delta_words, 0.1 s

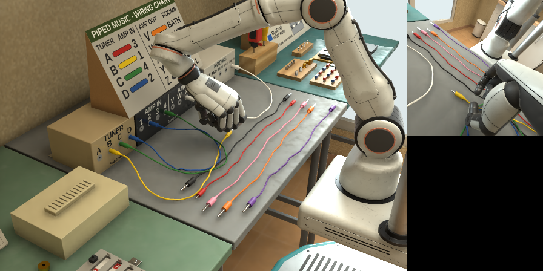R 54 754 1276, 4 98 17, 95 2 -32, 7, tips 24 46 154, 25 87 157, 9 62 105, -14 57 94, -30 55 84. Base. Camera 800, 0 52 85, 100 0 0

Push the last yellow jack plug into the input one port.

R right 13 down 12 away 8 cw 3t500500500i500500499m500500500r500500500l500500500 B500500500
